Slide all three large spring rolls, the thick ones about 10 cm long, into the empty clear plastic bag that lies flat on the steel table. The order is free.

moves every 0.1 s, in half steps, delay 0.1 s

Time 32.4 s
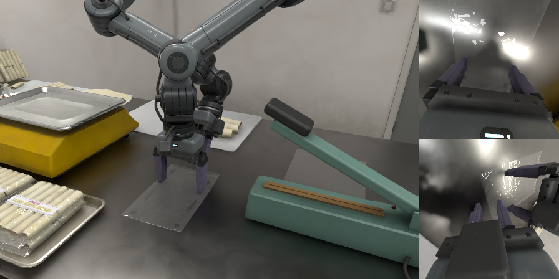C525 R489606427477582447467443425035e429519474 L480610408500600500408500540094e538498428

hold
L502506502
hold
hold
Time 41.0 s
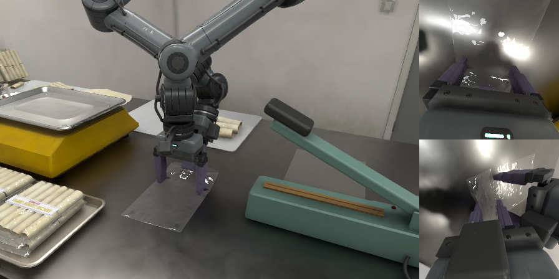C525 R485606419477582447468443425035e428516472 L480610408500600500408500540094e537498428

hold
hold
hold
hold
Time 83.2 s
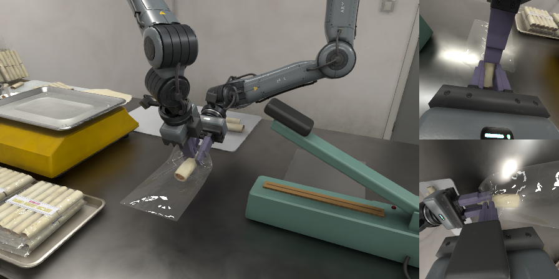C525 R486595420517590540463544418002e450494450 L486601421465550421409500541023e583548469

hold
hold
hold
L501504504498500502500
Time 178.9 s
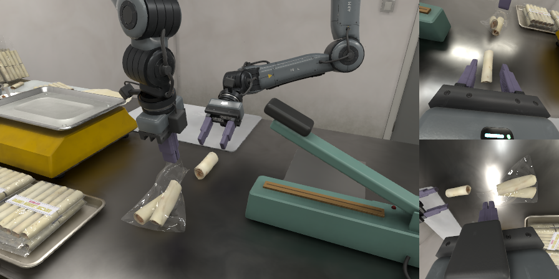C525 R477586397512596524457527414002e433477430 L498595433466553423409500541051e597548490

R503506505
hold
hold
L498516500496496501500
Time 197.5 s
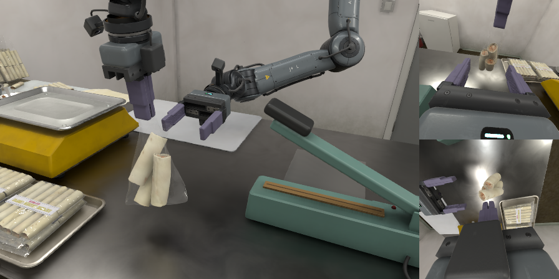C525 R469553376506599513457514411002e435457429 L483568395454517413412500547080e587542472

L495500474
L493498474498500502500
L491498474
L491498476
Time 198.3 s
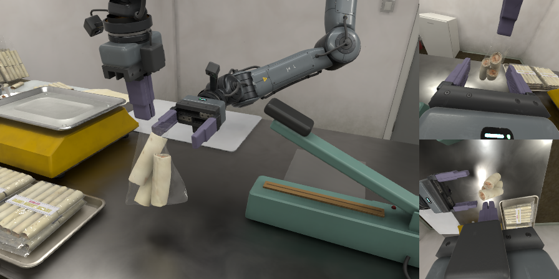C525 R469553376506599513457514411002e435457429 L480567384454515413412500547080e582540467

L520498522
R500498498498498500500 L539498547
R505498497498494502500 L547502559502500498500
R504498493496488501500 L543498558504500499500
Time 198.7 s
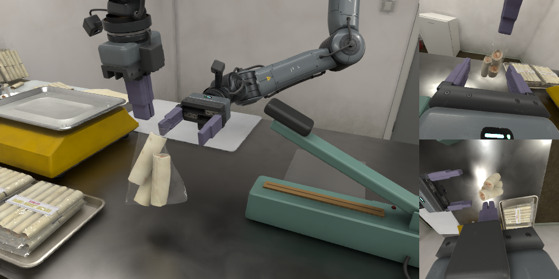C525 R469553376506599512457514411002e435457429 L484567389454515413412500547080e587541469

R505496487492482500500 L544496554507500497500
R507496487492478500500 L547496552507502495500
R509496486490474500500 L550494553509502494500
R510494482488472500500 L552494554514502493500
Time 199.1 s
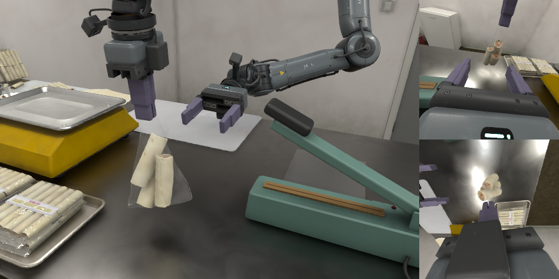C525 R470553373504600508469509405002e436456429 L494566402453520414412500548080e600543474

R508494483489472502500 L555494552516504491500
R508494481489472502500 L557492550517504489500
R510496482488472500500 L559492551518504489500
R508496483488472500500 L557492552518504489500
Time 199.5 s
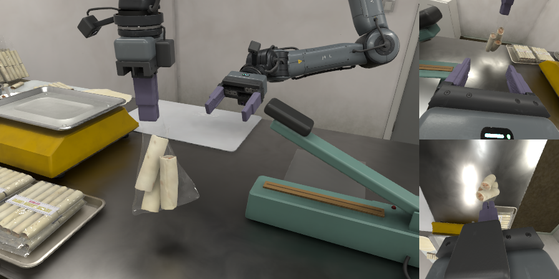C525 R472552369502600501490501400002e437454429 L507565414453534418413501550080e615541479

R509494484490472500500 L557492552518504489500
R510494482489472502500 L553492550518504489500
R510494482487470502500 L533496529511502494500
R510494482488472500500e502488500
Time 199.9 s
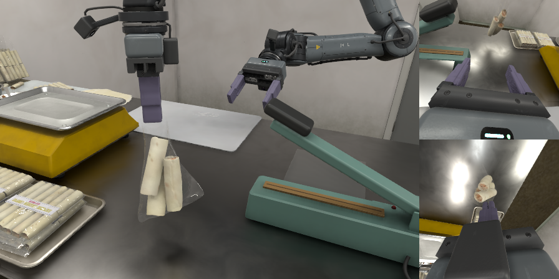C525 R474551366502600493512492401002e437453429 L520563426454549426415500553080e629536483

R508496479490472498500
R513498478491472496500 L498498498
R515500478491474494500
R515500477493474494500
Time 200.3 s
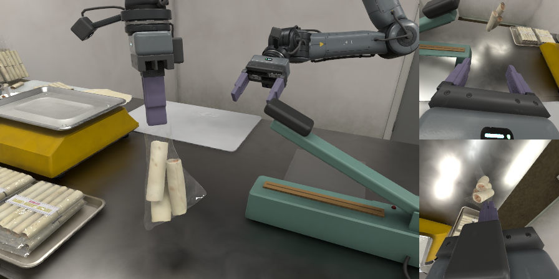C525 R477551361506599486533484407002e437451429 L521563427454550427415500553080e630535484

R515500477493472494500
R517500477493472494500
R517500477493474493500e503516496
R517500475493474493500e503518496
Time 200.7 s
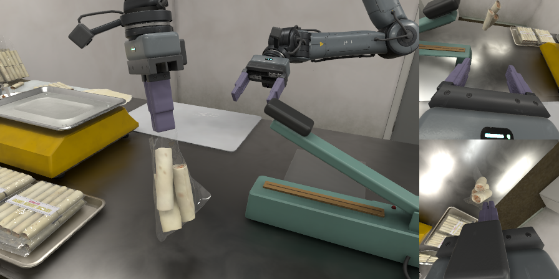C525 R480551356513598482551478417002e438453429 L521563427454550427415500553080e630535484

R515500475493474494500
R517502477493474494500
R517502477493472493500
R515500477493472493500
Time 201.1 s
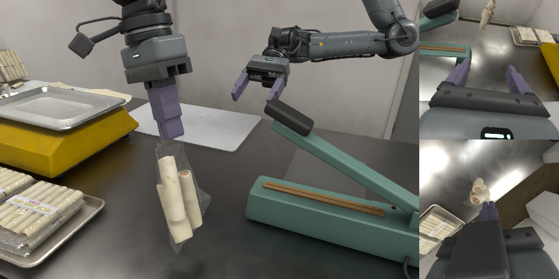C525 R484552351522596481566472430002e440456428 L521563427454550427415500553080e630536484

R515500477493474493500
R515500477493474494500
R517500477493474494500
R517500477493474493500
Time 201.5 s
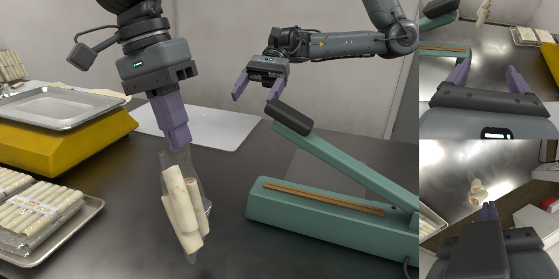C525 R487552345530594482577465447002e444459426 L521563427454550427415500553080e630536484

R515502478493474493500
R515502478493476494500
R511498486495484497500
hold
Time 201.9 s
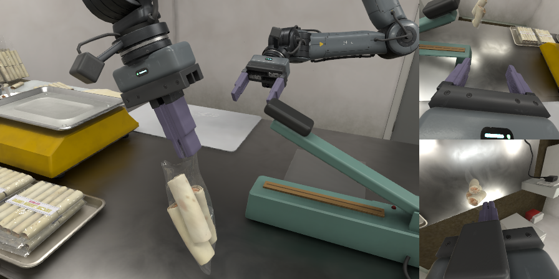C525 R491552341538591485584459465002e450463425 L521563427454550427415500553080e630536484

R498498500
hold
hold
hold
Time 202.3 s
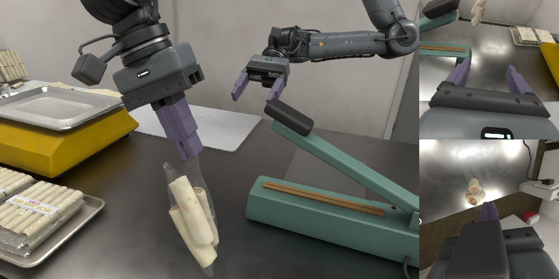C525 R491552340539591484585458468002e451463425 L521563427454550427415500553080e630536484

hold
hold
hold
hold
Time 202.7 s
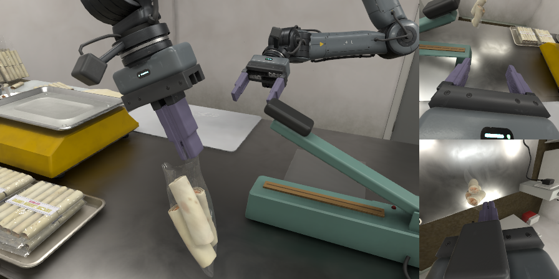C525 R491552340539591484585458468002e451463425 L521563427454550427415500553080e630536484

R500502500
R498514500
R498526502
R496532501
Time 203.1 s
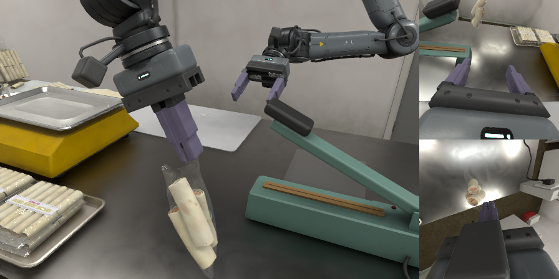C525 R491554340539591485585458468002e451464425 L521563427454550427415500553080e630536484

R493532503
R487528503502500500500
R478526506502500502500
R474522509501500504500
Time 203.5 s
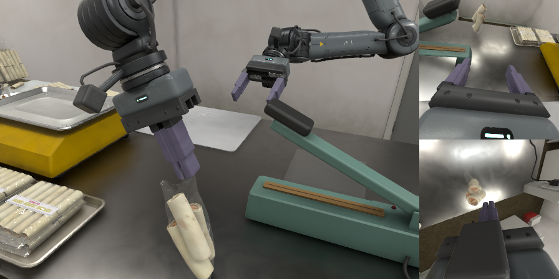C525 R490561341539591485585459467002e452469424 L521563427454550427415500553080e630536484

R467520512501500506500e485512503
R460518514503500507500e485516503
R458516518505500507500e483506505
R456516516502500509500
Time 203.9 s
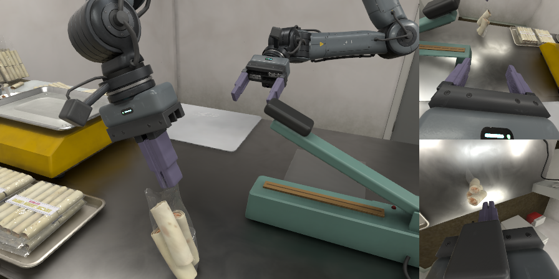C525 R483566343535593486586463467002e449472425 L521563427454550427415500553080e630535484

R458518514502500509500
R460522514504500509500
R462526515504500509500
R462528515504500509500e500518502
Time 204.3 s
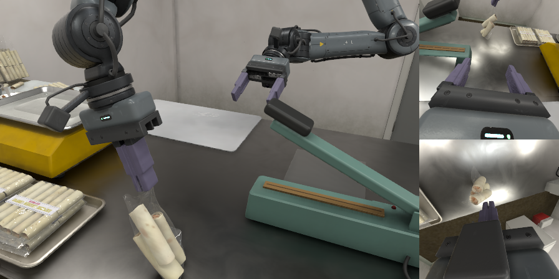C525 R473570347529595489589469466002e446472426 L521563427454550427415500553080e630536484

R460528514504500511500e502522502
R464528515504498509500e502520502
R467528514502498509500e499520504
R467528512503500507500e499516504
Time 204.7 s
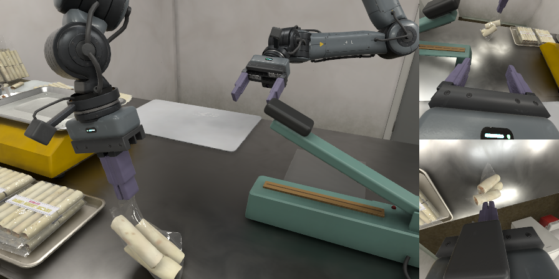C525 R465577350522597492591476465002e445476426 L521563427454550427415500553080e630536484

R469528512503500507500e499514504
R471528510e499520504
R474526509e497524505
R476528509500500502500
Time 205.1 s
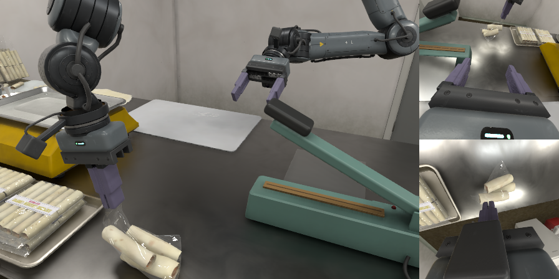C525 R458583353518598493592481465002e445480427 L521563427454550427415500553080e630536484

R476526509
R478524508502500502500
R480524506
R484524507500500500500
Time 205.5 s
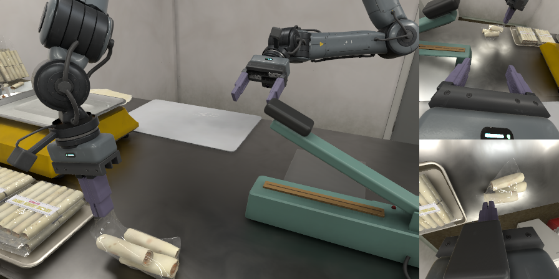C525 R452589355517598494592482465002e445485428 L521563427454550427415500553080e630535484

R484522507
R485520505498500498500
R487522505
R487522505498500498500
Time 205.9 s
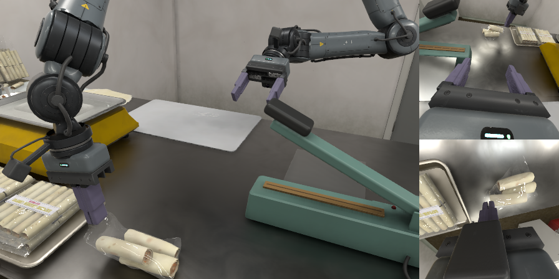C525 R449594356518598494592481465002e444489429 L521563427454550427415500553080e630535484

R489518504
R491510502
hold
hold
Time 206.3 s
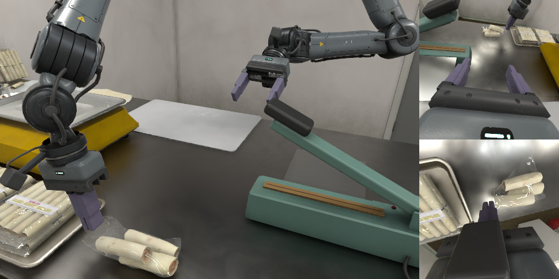C525 R447598357519598493592480465002e444492430 L521563427454550427415500553080e630535484

R491502502
R483502503
R479504504502500502500
R479504504
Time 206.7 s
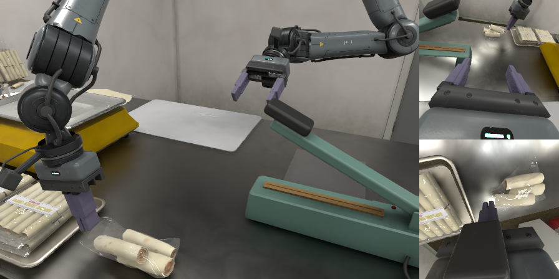C525 R444598358519598493592480465002e444492431 L521563427454550427415500553080e630535484

R481504504502500502500
R479502504
R481502504500500502500
R481502504499500504500
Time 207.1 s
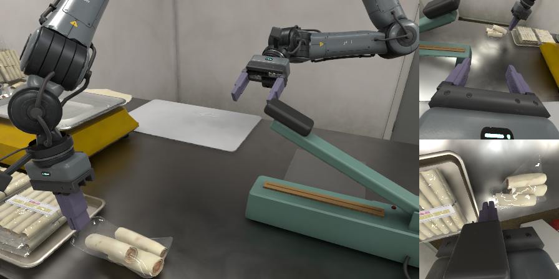C525 R440599359517598494592482465002e444494431 L521563427454550427415500553080e630535484

hold
R498500500
hold
hold
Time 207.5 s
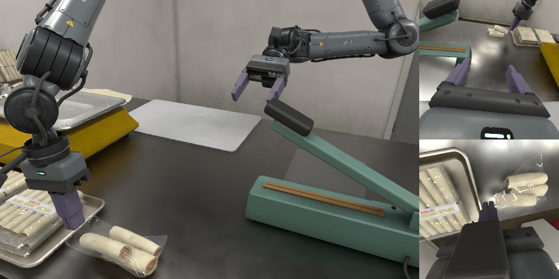C525 R438599359516599493592483465002e443493431 L521563427454550427415500553080e630535484

R503502495500500498500
R508504489
R515502489500500498500
R514502491498500498500
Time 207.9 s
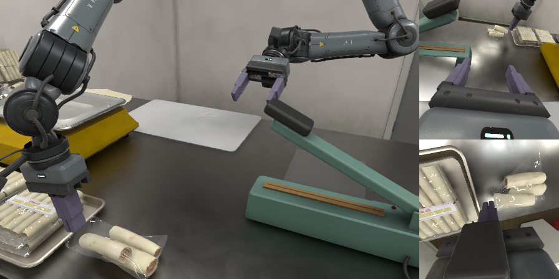C525 R439599358517598494592482465002e446496431 L521563427454550427415500553080e630535484

R514500491
R516500493
R516500493500500498500
R516500493
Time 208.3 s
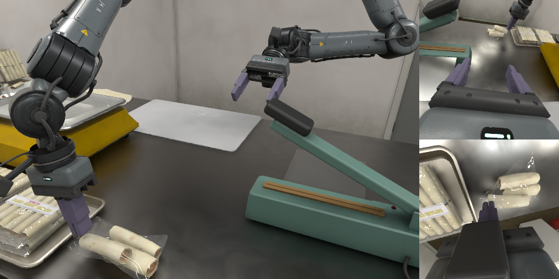C525 R442599356518598493592481465002e449498431 L521563427454550427415500553080e630535484

R515502495
R515502495498500500500
R517500495
R516500493500500498500e504500499
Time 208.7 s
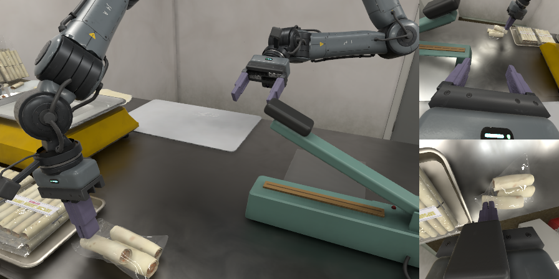C525 R446599355519598493591480465002e452499432 L521563427454550427415500553080e630535484

R516500493500500498500
R515500495
R518500493498500498500
R515502495
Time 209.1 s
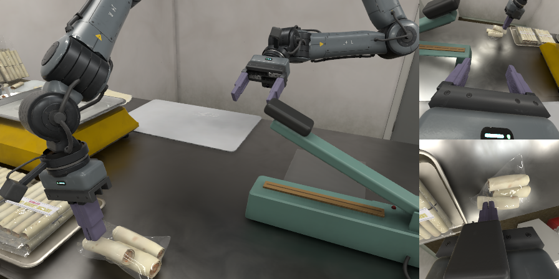C525 R450599353520598492591479465002e453499431 L521563427454550427415500553080e630536484

R509500498
hold
hold
hold
hold
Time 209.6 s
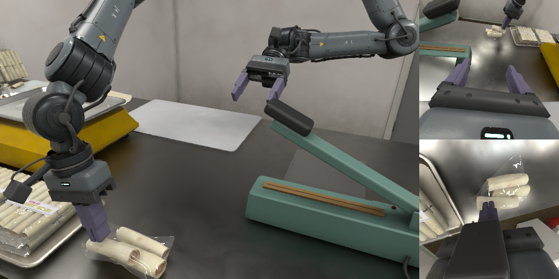C525 R451599352521597492591478465002e454500431 L521563427454550427415500553080e630536484

hold
R494492501500500502500 L500500500500500500491
R487482505
R482478507502500502500
R482478509
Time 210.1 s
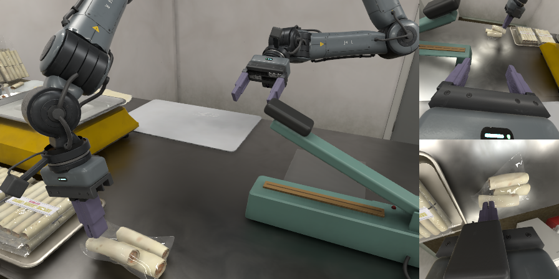C525 R449597353520598492591478465002e452496430 L521563427454550427415500553080e630536484

R485480511
R482480511
R482480509
R484478507
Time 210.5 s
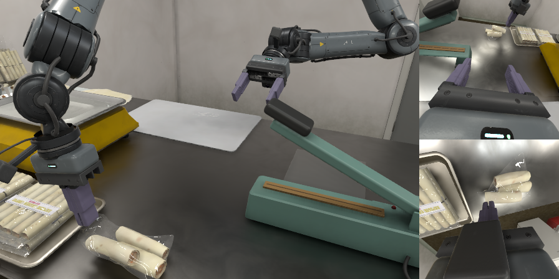C525 R445592355519598492591479465002e444489430 L521563427454550427415500553071e630536484

R491474506
R497470505
R504466501
R511462498
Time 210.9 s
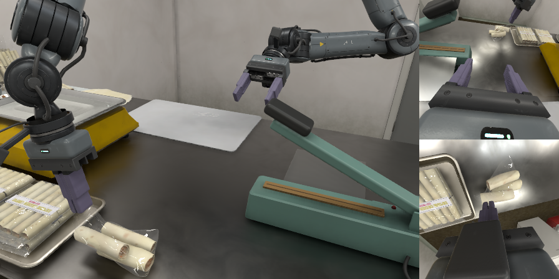C525 R444586356519598492591479465002e437483430 L521563427454550427415500553071e630536484

R515460495
R522458494
R526458493502502500500
R526460493
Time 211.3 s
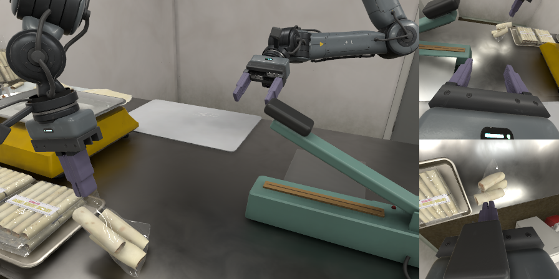C525 R448577355519598492591479464002e434476430 L521563427454550427415500553071e630536484

R530460492500502500500
R532460492500504500500
R534460493500506500500
R534460493500508500500
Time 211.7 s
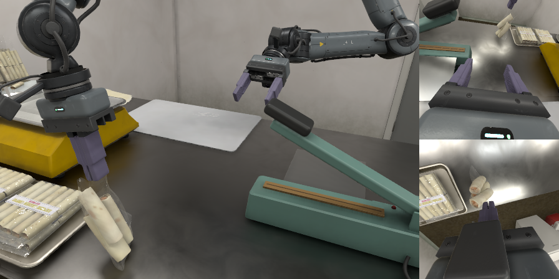C525 R455569354519598492590480462002e435471429 L521563427454550427415500553071e630536484

R534460495502512500500
R533458497502516502500
R535460501502520502500
R532460502502524502500
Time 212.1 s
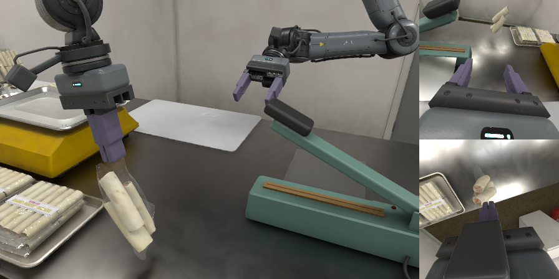C525 R462560353517598491586481452002e436465428 L521563427454550427415500553071e630536484

R527464506502528502500
R525470509504528503500
R520476510505528503500
R516482511505530503500
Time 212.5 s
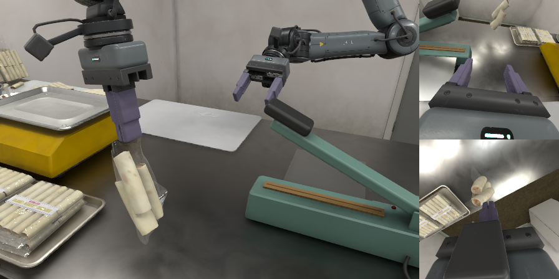C525 R468553354513599489574483435002e436462429 L521563427454550427415500553071e630536484

R509490516505530505500
R504494519507528506500 L498500500
R502498519507528504500 L495500497498500500500
R502500519507530504500 L487500491496500501500
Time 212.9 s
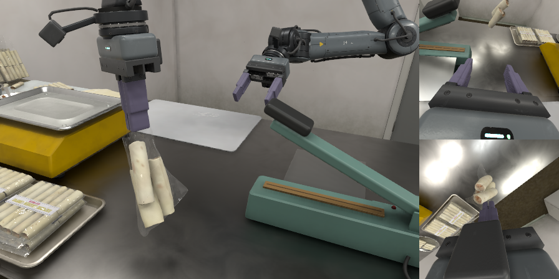C525 R470551358507599492558489419002e437461428 L521563427454550427415500553071e630536484

R500500520507530504500 L478500485495498505500
R500498520507528504500 L469498480493498507500
R500498518507528504500 L458498475489498506500e458514483
R500498518507530504500e504490499 L451496470486496507500
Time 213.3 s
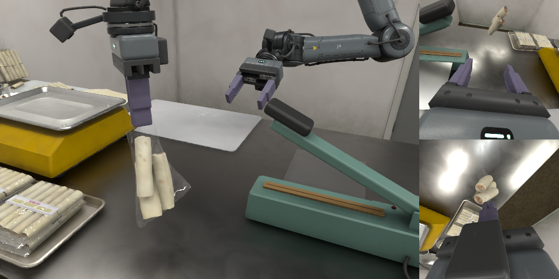C525 R471551362503600496538495408002e437461428 L515563423453545424415500552071e625538483

R500498518507530504500e504482499 L450496467486496507500
R500498518507528504500e504484499 L449498469486498507500
R501500516506528501500e506488499 L450498467486498507500
R499502514506528501500e500496500 L451498468486498507500
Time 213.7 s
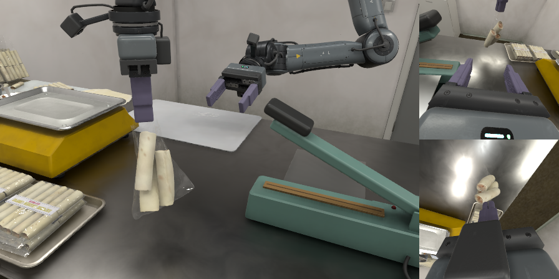C525 R471551366500600501517501401002e438459428 L504562416453533418413500550071e613541479

R497502516506526499500e500498500 L455496468488498508500
R497504514506526499500e502492500 L462498468491498506500
R497504514506526499500 L466500469493498505500
R497502514506528499500 L470498469493498503500
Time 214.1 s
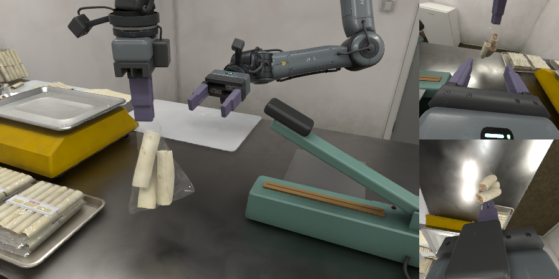C525 R470552370501600505496505400002e438458428 L494562409453524415412500548071e603543476

R498500512506528499500e496498501 L470496467493498503500
R497502514506526499500e498490502 L470498467493500503500
R497502514506526499500 L470498469495500503500
R497502514506528499500 L471500472495498503500
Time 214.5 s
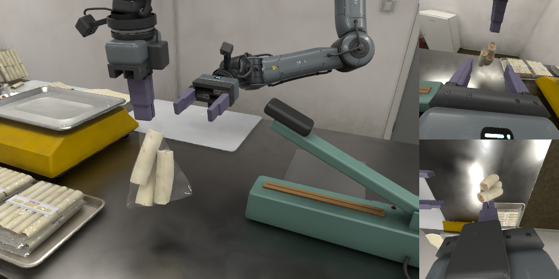C525 R470552373503600509475510404002e438457428 L487561402453518413412501548071e594543473

R495502513506528499500 L483500482
R498502512504524499500e489502504 L495498495
R500502508502514498500e495494503
Re498496502 L500500500
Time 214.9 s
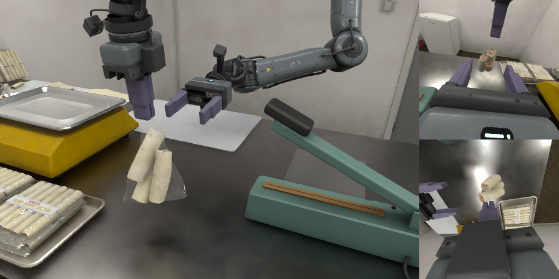C525 R469553376506599512457514411002e435458429 L484561399454516413412500547071e589542472

hold
hold
hold
hold
L493496484
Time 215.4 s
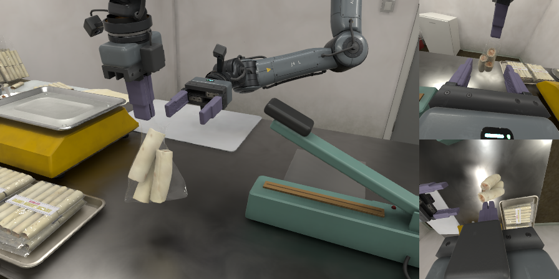C525 R469553376506599513457514411002e435458429 L484561399454516413412500547071e590542472

L486494471498500502500
L482492466
L486494471
L487494473498500500500
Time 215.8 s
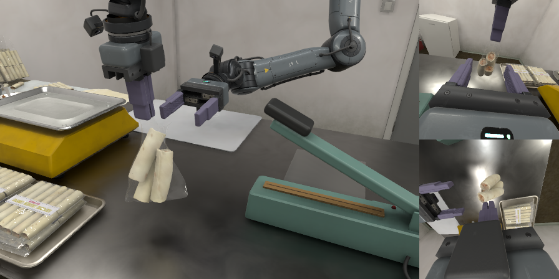C525 R469553376506599512457514411002e435458429 L481560393454515413412500547071e587541470

L485496472
L486498477500500502500
L488498479
L488500479498500500500
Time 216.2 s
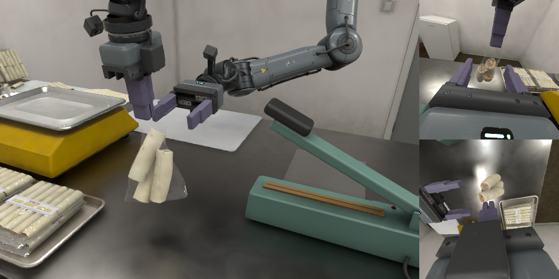C525 R469553376506599512457514411002e435458429 L478559388454514412412500547071e583540467

L488500479
L488500481
L489500483500502502500
L494500489
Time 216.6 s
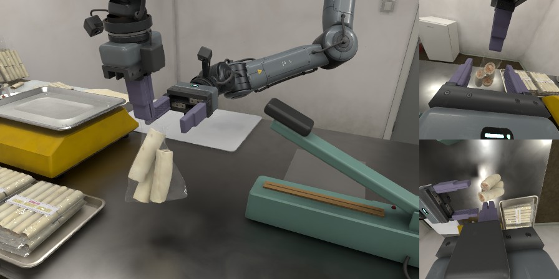C525 R469553376506599512457514411002e435458429 L475559383454513412412500547071e579538466

L499500496500500500500
hold
hold
L500500500500500500460
